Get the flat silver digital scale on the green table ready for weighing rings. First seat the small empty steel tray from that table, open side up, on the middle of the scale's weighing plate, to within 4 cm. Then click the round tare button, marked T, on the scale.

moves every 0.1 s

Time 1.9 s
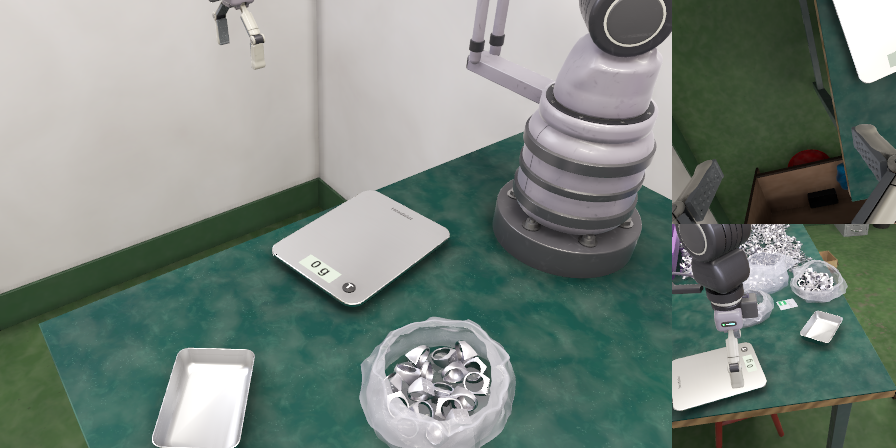C538 R466581451500600500556500417092

R500500500500500500460
R500502493499502499460
R499506481499504499460
R498511467498507498460
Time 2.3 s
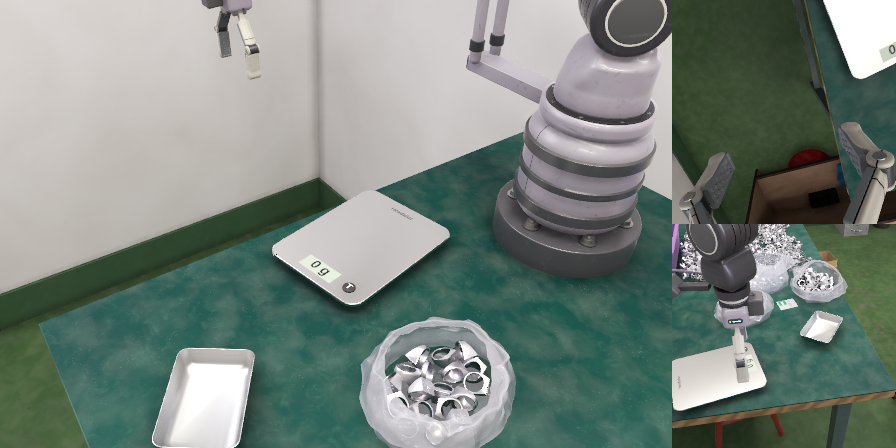C538 R466583445501600499553498415074

R498514456497509497462
R498516451496510497500
R498517448496511496500
R498517449496512496500
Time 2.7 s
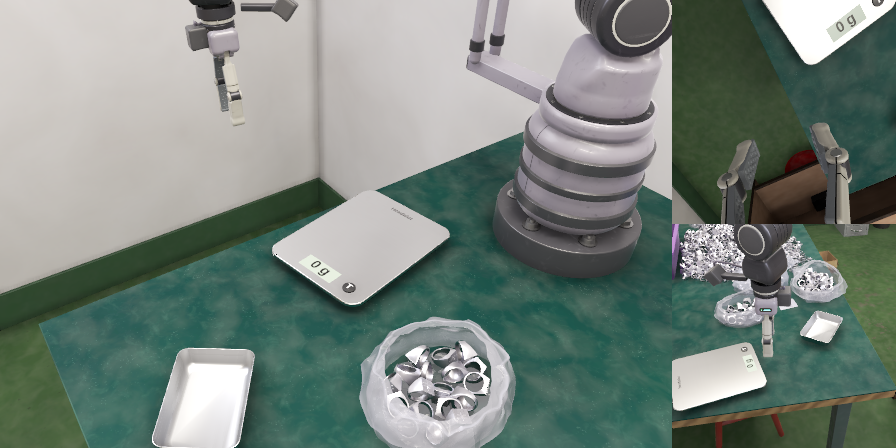C538 R465589428506600494541492409042

R498517449496512496500
R497518450496512496500
R498520450495513496500
R498521451495514496500
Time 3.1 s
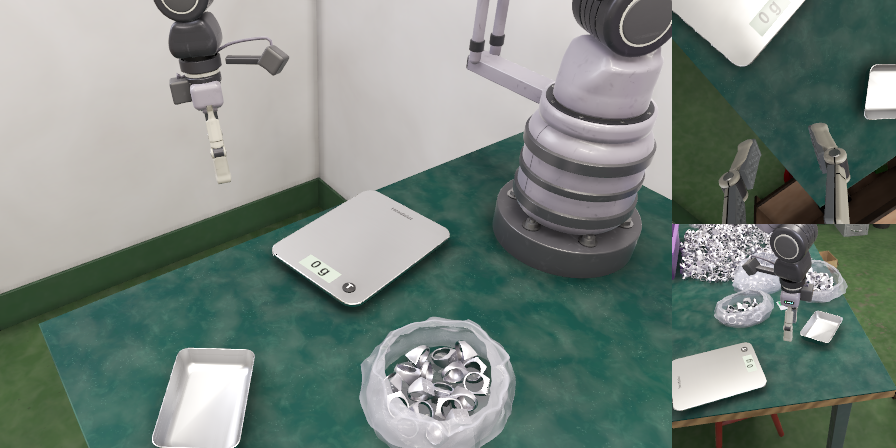C538 R465597406510599487523485404040

R498522451495514496500
R498524453496511497500
R498527454497508498500
R498529458498507498500
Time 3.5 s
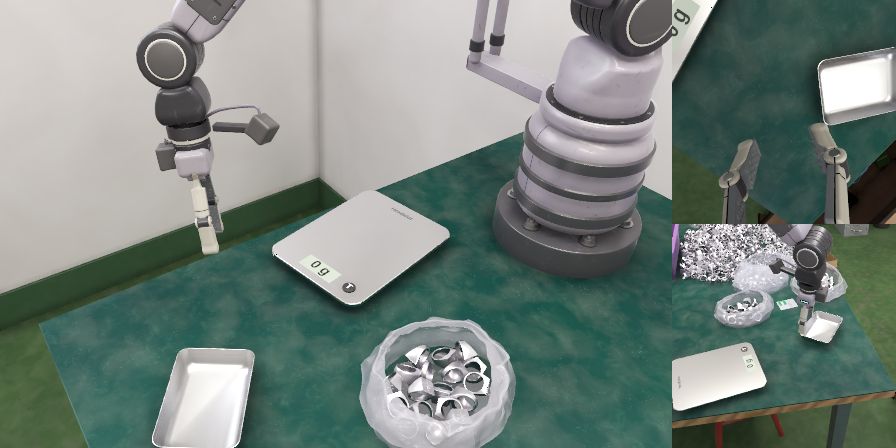C538 R464609384512597479505479402040

R498530463498506498500
R498528471498505498500
R499521482498504499500
R500513491498503499500
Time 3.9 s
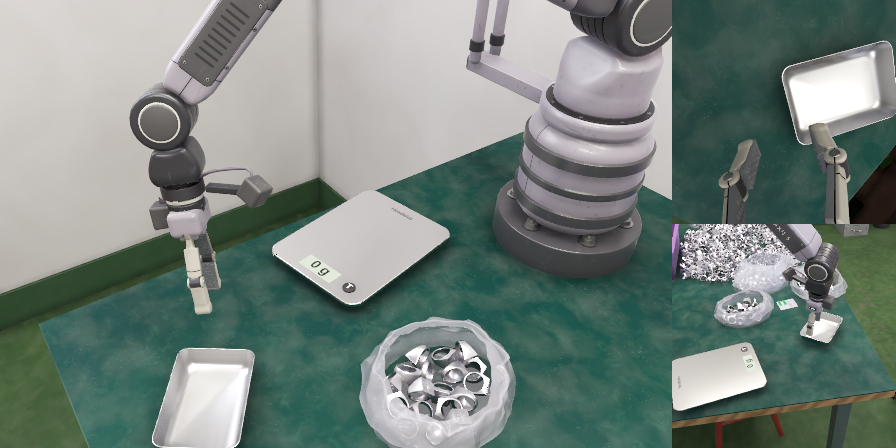C538 R463619373513596476497476403040

R500505496
hold
hold
R500502500500500500490
